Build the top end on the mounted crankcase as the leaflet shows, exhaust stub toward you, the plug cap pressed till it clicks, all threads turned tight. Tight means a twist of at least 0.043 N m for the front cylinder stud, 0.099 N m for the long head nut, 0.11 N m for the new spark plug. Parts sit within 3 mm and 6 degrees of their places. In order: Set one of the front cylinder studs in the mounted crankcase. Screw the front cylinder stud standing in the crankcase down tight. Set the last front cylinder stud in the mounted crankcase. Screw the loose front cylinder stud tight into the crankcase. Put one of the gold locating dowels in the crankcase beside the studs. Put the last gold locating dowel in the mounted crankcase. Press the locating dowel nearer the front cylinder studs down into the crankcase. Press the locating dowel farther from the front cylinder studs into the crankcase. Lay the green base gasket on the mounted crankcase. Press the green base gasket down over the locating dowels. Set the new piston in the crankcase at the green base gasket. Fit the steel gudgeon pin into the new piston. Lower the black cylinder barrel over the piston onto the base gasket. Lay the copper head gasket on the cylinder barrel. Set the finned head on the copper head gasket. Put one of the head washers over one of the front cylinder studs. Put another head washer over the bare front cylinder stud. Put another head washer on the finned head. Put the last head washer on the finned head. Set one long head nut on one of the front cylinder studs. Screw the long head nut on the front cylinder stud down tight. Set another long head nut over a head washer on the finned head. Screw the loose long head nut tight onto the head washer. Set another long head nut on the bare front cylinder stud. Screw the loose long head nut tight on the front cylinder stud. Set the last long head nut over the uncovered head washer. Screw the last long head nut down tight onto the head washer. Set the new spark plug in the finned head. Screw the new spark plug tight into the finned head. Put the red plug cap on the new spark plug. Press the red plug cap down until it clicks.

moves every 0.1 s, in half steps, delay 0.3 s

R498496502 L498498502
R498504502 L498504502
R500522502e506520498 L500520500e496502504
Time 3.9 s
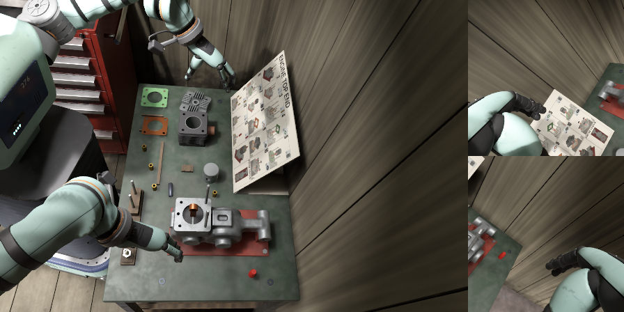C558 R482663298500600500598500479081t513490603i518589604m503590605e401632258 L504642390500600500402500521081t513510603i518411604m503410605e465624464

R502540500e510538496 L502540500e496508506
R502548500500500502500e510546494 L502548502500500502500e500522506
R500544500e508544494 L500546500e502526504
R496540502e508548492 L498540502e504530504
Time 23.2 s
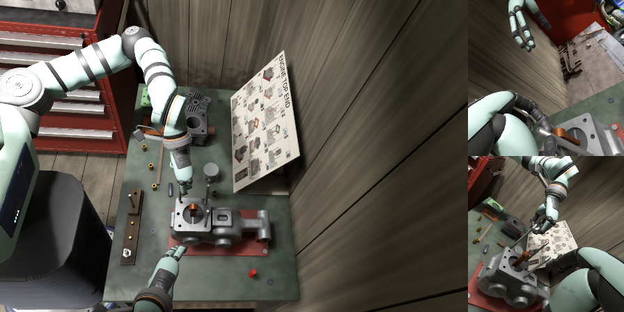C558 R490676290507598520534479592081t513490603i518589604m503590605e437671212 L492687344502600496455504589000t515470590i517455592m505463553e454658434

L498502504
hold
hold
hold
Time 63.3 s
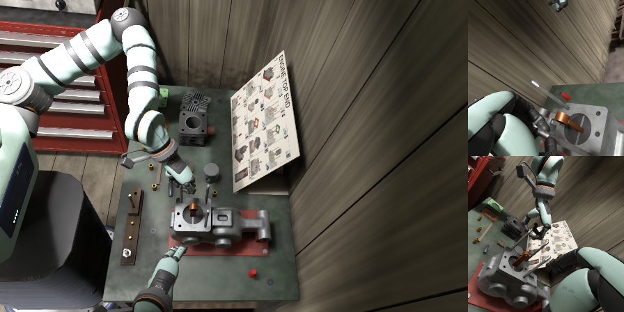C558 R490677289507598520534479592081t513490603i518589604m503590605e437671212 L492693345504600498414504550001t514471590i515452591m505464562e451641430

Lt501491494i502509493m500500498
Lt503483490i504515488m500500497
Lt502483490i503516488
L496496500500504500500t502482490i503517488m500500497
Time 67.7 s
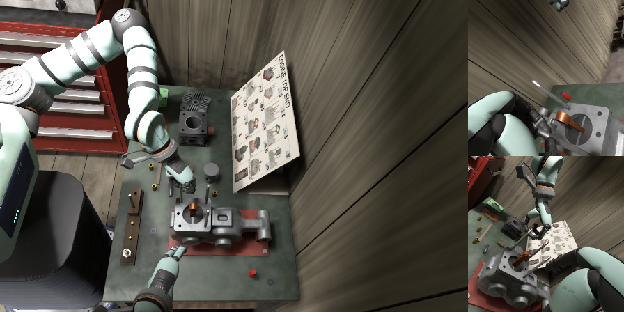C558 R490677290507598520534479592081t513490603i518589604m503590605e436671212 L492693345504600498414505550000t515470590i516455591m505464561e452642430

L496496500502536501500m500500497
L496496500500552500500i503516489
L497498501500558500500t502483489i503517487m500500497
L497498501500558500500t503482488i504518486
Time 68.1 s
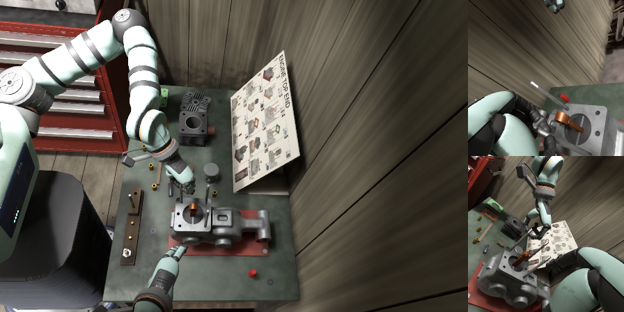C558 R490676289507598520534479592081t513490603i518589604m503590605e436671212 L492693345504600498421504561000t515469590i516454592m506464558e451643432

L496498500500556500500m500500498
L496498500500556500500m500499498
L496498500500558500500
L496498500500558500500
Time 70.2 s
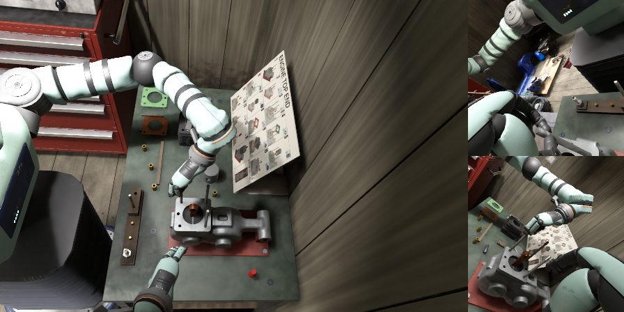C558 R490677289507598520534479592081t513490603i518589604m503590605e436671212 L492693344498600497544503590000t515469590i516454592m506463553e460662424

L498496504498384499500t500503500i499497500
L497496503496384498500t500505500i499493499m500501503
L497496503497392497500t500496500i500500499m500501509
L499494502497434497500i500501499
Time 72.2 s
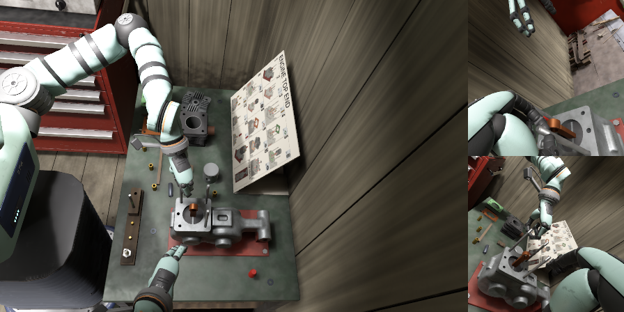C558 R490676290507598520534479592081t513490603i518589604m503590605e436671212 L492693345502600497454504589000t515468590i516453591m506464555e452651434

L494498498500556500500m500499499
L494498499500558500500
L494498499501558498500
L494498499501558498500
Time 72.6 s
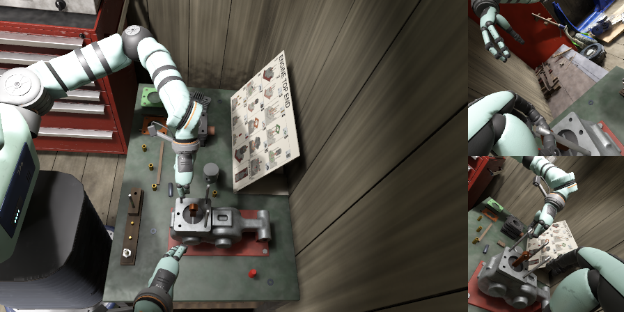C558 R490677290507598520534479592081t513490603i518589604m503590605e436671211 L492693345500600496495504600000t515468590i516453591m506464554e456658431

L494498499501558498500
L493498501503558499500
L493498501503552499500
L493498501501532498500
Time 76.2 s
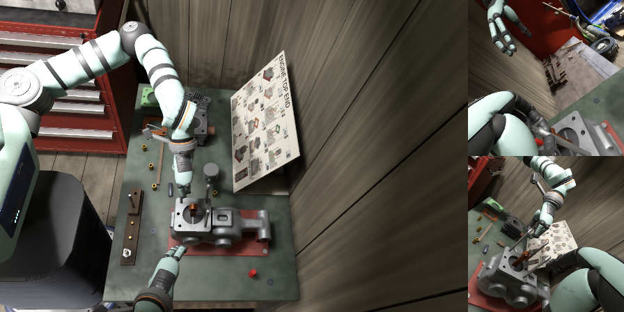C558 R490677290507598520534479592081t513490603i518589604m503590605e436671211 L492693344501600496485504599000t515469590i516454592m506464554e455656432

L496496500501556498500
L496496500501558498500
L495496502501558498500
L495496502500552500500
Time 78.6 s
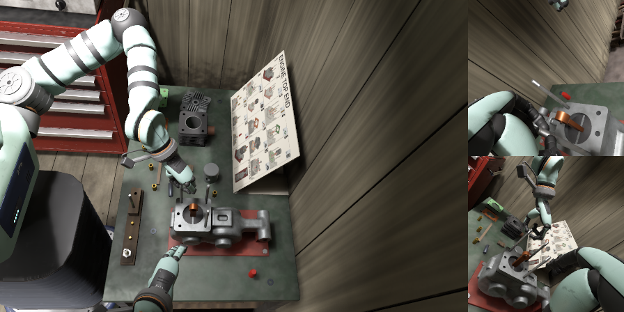C558 R490676290507598520534479592081t513490603i518589604m503590605e437671212 L492693345504600498414505550000t515469591i516452591m505463562e451641430

L498496499500524500500t502482488
L498496499500546500500m500500497
L496498498500556500500
L496498498500558500500
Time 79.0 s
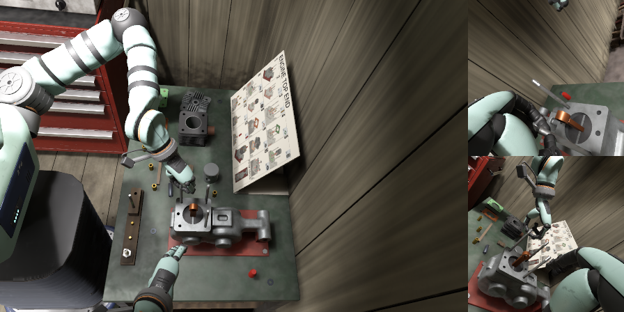C558 R490676290507598520534479592081t513490603i518589604m503590605e437671212 L492693345504600498416504553000t515468590i516453591m505464559e451642431

L496498498500558500500m500500497
L494498498500558500500
L494498498500558500500
L494498498500558500500
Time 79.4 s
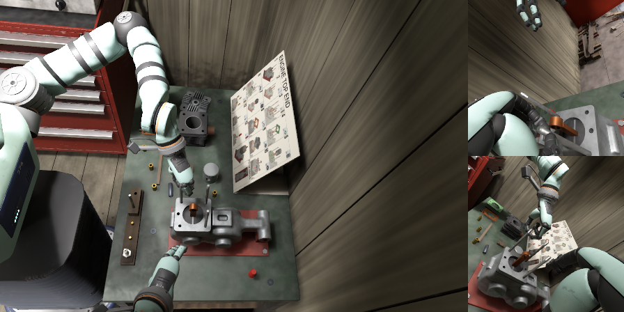C558 R490677290507598520534479592081t513490603i518589604m503590605e436671212 L492693345502600497444504583000t517468590i515453591m505464557e451649434

L494498498500558500500i504517488m500499499
L494498498500558500500
L492498499501558498500
L492498499501558498500
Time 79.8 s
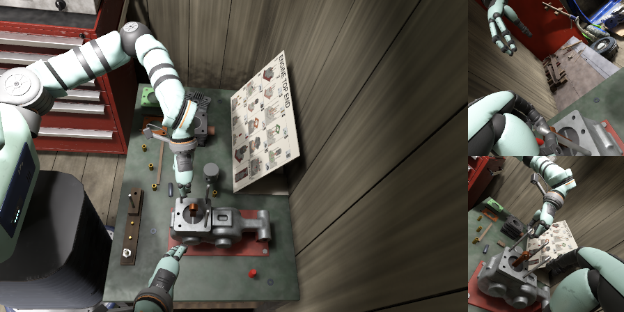C558 R490677290507598520534479592081t513490603i518589604m503590605e436671211 L492693345500600496484504599000t517468590i515453591m505463554e455657432

L492498499500558500500
L494498499502558501500
L494498499503558499500
L493498501501554498500
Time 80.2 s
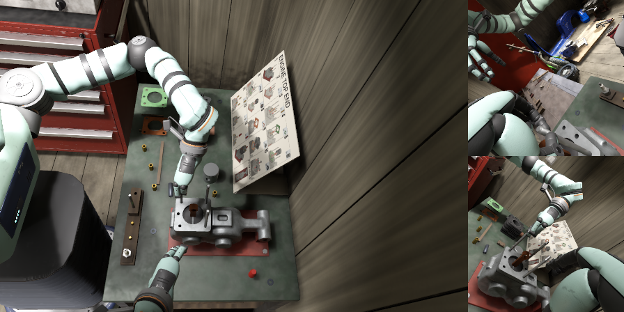C558 R490677290507598520534479592081t513490603i518589604m503590605e436671211 L492693344499600495528505596000t518468591i515453592m505463553e459661425

L493498501500534500500
hold
hold
Lt497483487i504518486m500500499
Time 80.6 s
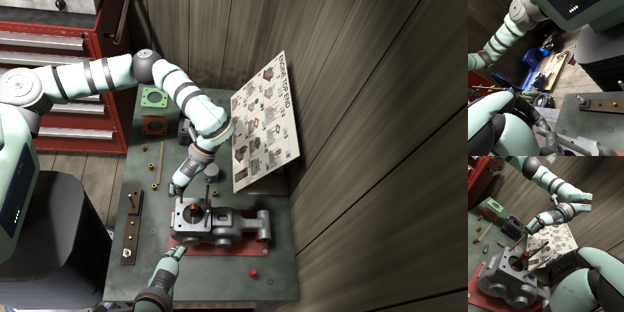C558 R490677289507598520534479592081t513490603i518589604m503590605e436671211 L492693344497600496563505578000t518468591i515453592m505463553e463662416

L497496503500500500500
hold
hold
hold
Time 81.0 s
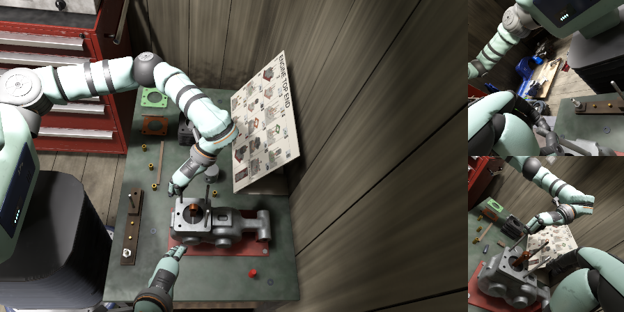C558 R490677290507598520534479592081t513490603i518589604m503590605e436671211 L492693344497600496564505576000t518468591i515453592m505462553e463662416

Lt498485490i503516488
Lt498493496i501507496
Lt500501500i499500500
Li500499500
L497498501t500502500i500498500
L497498501t500503500i500497500
Lt500505500i500495500m500500501
Lt498509500i499492499m500501505
Lt497507500m500502506
Li499496500m500501506
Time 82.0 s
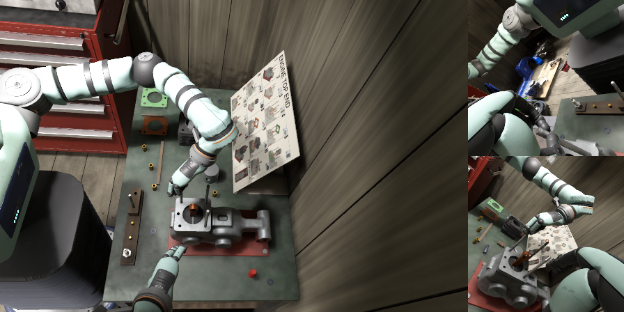C558 R490676290507598520534479592081t513490603i518589604m503590605e436671212 L492693344497600496564505576001t518470591i515450592m505463552e463662415

L497496501t498502500m500500505
L495476502501500498500m500499504e504508491
L490450502t499500500e506518485
L470446504500490500500e499516506
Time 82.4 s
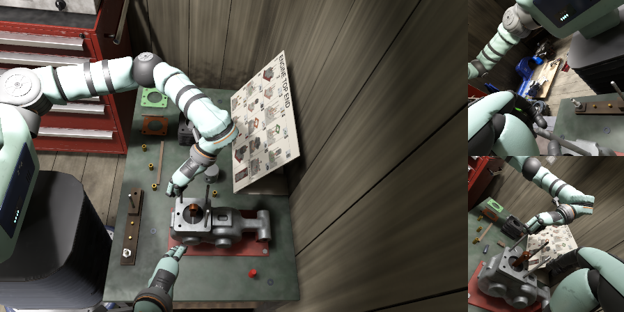C558 R490676290507598520534479592081t513490603i518589604m503590605e436671212 L492693344497600496564505576011t516478591i514443591m505464559e463662415

L446460509502476501500m500500501e488506538
L428502515500464500500
L417548516500454500500
L417578516499452502500
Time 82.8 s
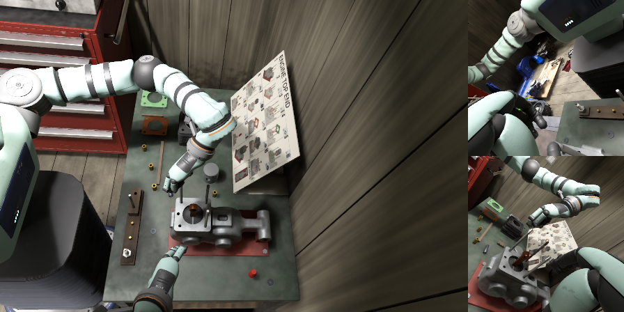C558 R490677289507598520534479592081t513490603i518589604m503590605e437671212 L488684344498600497560504580012t515478591i514443592m505463562e462665419

L422594514499456502500
L427598512499458502500
L430598511499458502500
L439582511497464501500
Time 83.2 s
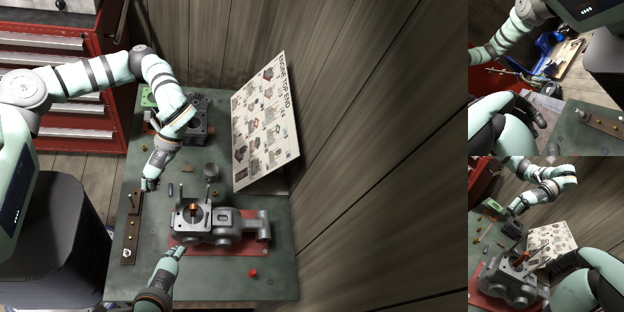C558 R490676290507598520534479592081t513490603i518589604m503590605e437671212 L471696348499600497530503595012t515478591i514443592m505464562e453675436

L453558508498474499500
L472532503500486500500
L489510500
L497500501500498500500
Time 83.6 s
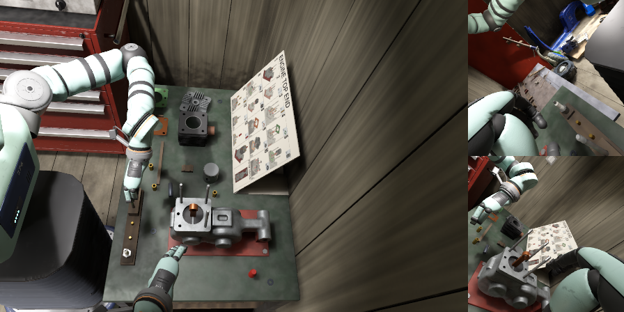C558 R490676290507598520534479592081t513490603i518589604m503590605e437671212 L457715350500600495501505600012t515478591i514443592m505464562e443684446

hold
hold
hold
hold
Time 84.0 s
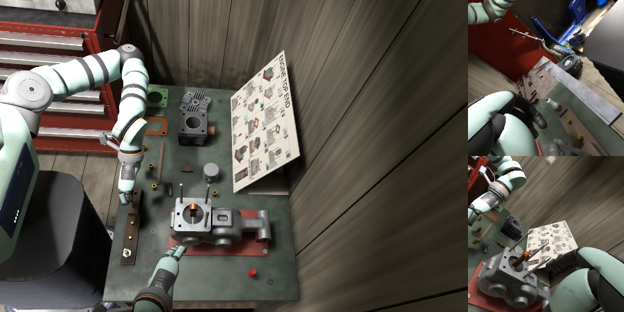C558 R490677290507598520534479592081t513490603i518589604m503590605e437671212 L455718350500600495497505600012t515478591i514443592m505464562e442685446

L500498500
hold
hold
L500518500
L503536499
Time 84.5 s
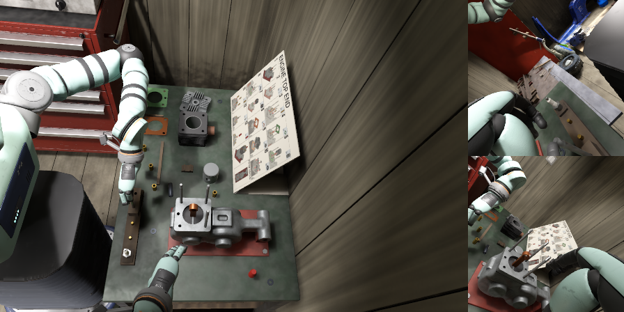C558 R490676290507598520534479592081t513490603i518589604m503590605e437671212 L455718350500600496497504600012t515478591i514443592m505464562e442685446

L502534501
L499524502
L497512501
L498502499
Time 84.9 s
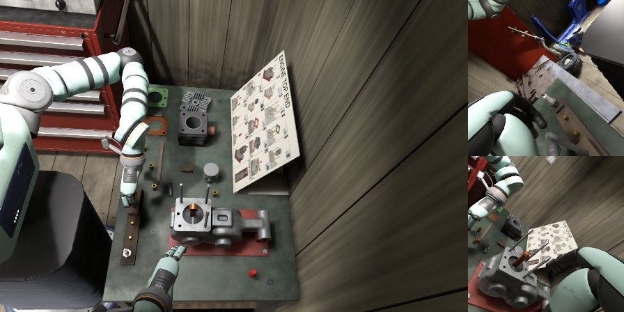C558 R490676290507598520534479592081t513490603i518589604m503590605e437671212 L456724350500600496497504600012t515478591i514443592m505464562e441689446

hold
Lt500497500i500503500
Lt500495500i501505500
Li501505500
Li501506500
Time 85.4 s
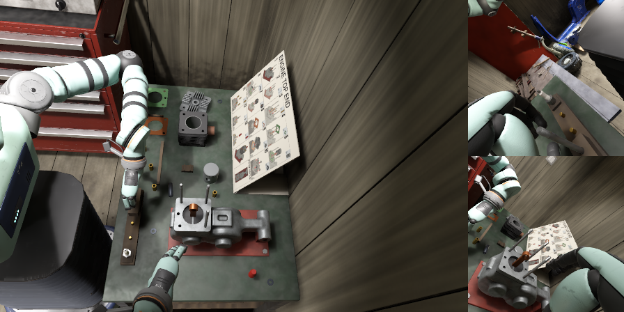C558 R490676290507598520534479592081t513490603i518589604m503590605e437671212 L456726350500600496497504600012t515478591i514443592m505464562e441690446

Li500505500
L497498501t500499500i500506500
Lt500498500i501506500
Lt500498500i501506500
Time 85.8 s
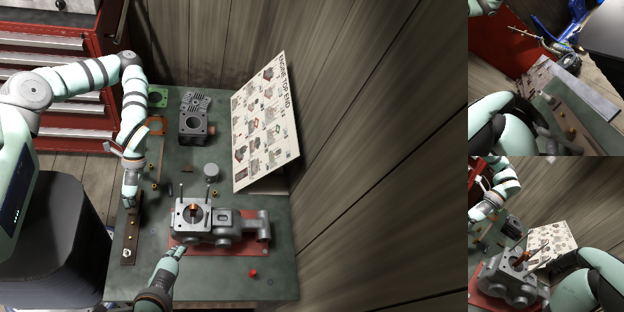C558 R490676290507598520534479592081t513490603i518589604m503590605e437671212 L456726350500600496497504600004t515473591i515449592m505464562e441690446

Lt500496500i501505499
Lt500499499i500502499
Lt500496497i500504497m500500499
Lt501494496i501506495m500500497
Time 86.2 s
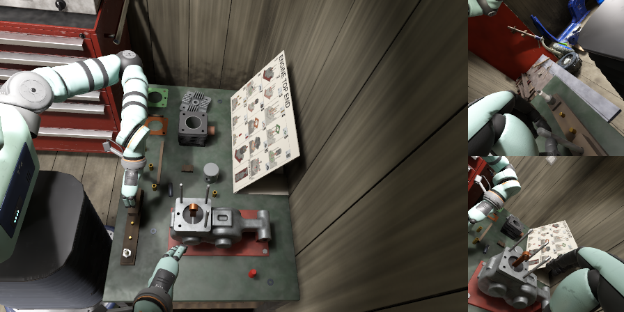C558 R490676290507598520534479592081t513490603i518589604m503590605e437671212 L456726350500600496497505600000t515472591i516455593m505464562e441690446

Lt501492496i502507495
Lt501492496i502508495m500500497
Lm500500497
Lt501491496i500509495
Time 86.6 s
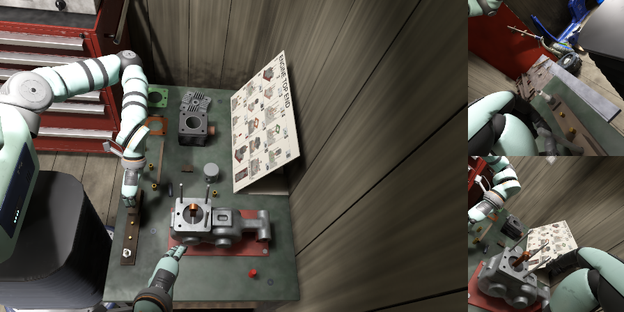C558 R490676290507598520534479592081t513490603i518589604m503590605e437671212 L456726350500600496497504600000t515471590i516456591m505464561e441690446

Lm500500497
L497492501
L498474499
L498452499t502492496i500507495m500500498e511476496
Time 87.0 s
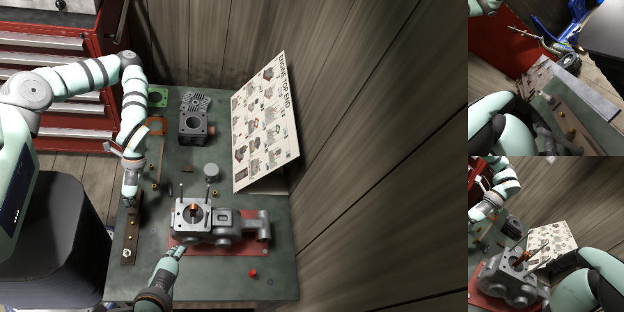C558 R490676290507598520534479592081t513490603i518589604m503590605e437671212 L456726350500600496497504600000t514471590i517456592m505463557e441690446

L503440497500498500500t502495498i499505497m500500498
L510438491500496500500t502496498i499504497
L525436482500490500500m500499499
L536434476500486500500t501494497i500505497m500499499
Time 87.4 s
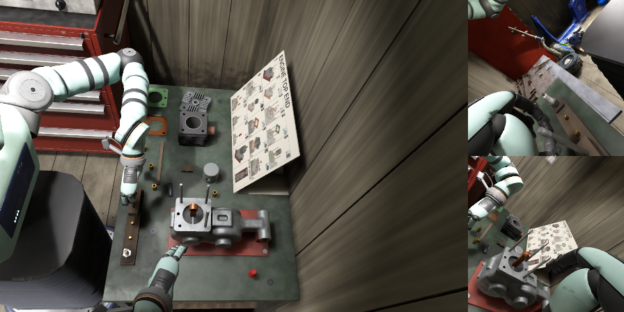C558 R490676290507598520534479592081t513490603i518589604m503590605e437671212 L456720350500600496497504600000t514471590i518456592m505463555e443685445

L542434473500484500500t501493497i501506497
L544436473500484500500i501507496
L544436473500484500500t501492496i502508495
L542434474498482499500t501491496i502509495
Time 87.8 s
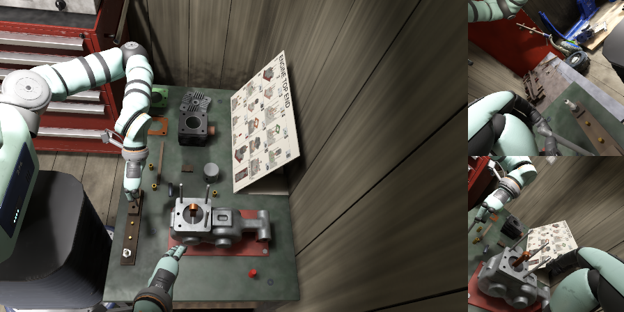C558 R490677290507598520534479592081t513490603i518589604m503590605e437671212 L463706345501600496488504599000t515471590i516456592m505463553e450675440

L542434474498482499500
L544434473500484500500t501490495
L545438472501484498500
L548448470499482497500
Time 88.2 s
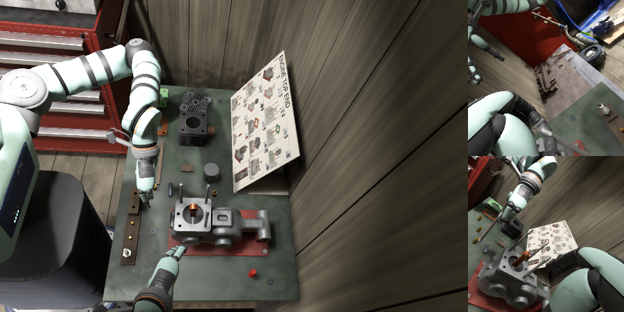C558 R490676290507598520534479592081t513490603i518589604m503590605e437671212 L473692339501600496476504597000t515471590i516456592m505463553e455665433

L554476467498480499500
L556506466498482499500
L543530475499488497500
L528540486499492497500
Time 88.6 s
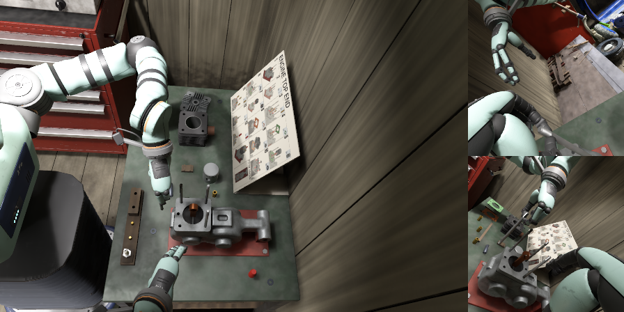C558 R490676290507598520534479592081t513490603i518589604m503590605e437671212 L484680333501600496463504593000t515471590i516456592m505463553e460658423

L511526496
L500508500
hold
hold
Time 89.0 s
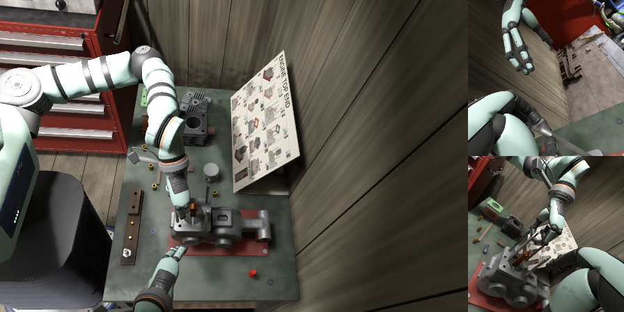C558 R490677289507598520534479592081t513490603i518589604m503590605e437671212 L493687327501600496455504589000t515471590i516456592m505463553e462662419

hold
hold
L500504504497500501500
L505510504496500505500
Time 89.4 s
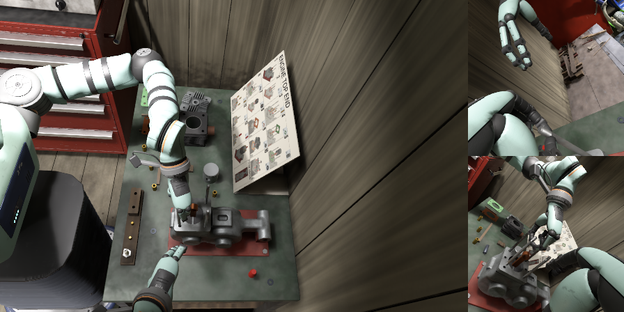C558 R490676290507598520534479592081t513490603i518589604m503590605e436671212 L493688327502600496455504589000t515471590i516456592m505463553e462662419

L503510503
L499508502
hold
hold
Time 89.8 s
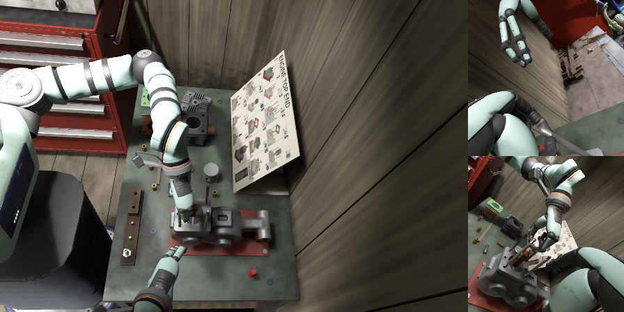C558 R490677290507598520534479592081t513490603i518589604m503590605e437671212 L494690327500600494455505589000t515471590i516456592m505463553e462664419

hold
hold
L497502503t501488494i502511493
L497506503500506500500t502485491i503514490
L496502500502546496500e506532485
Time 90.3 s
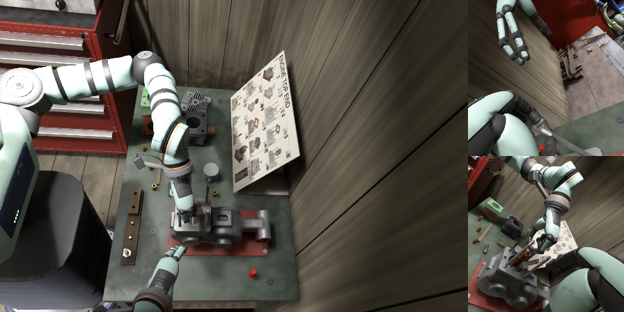C558 R490676290507598520534479592081t513490603i518589604m503590605e436671212 L494691327500600494455505589000t515471590i516456592m505463553e462665419

L491498500504588495500t502484491i503515489
L491498500503608497500
L493498501501614498500
L492498503498614499500
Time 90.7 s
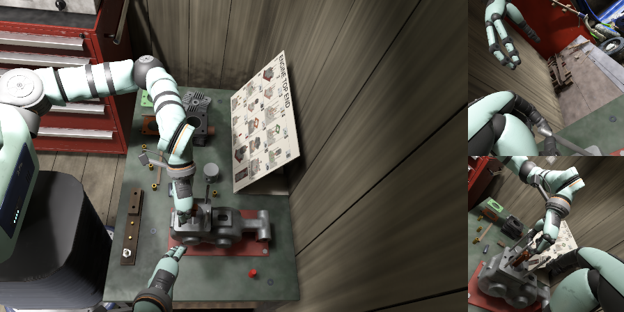C558 R490677289507598520534479592081t513490603i518589604m503590605e437671212 L493691327500600496487504599000t514470590i516456592m505463553e463669416

L494498504498596499500t503488494i503512492
L496496505500516500500t501496498i501505497
L497496507501430498500t500501500i500499500
L499496508501390498500t500502500
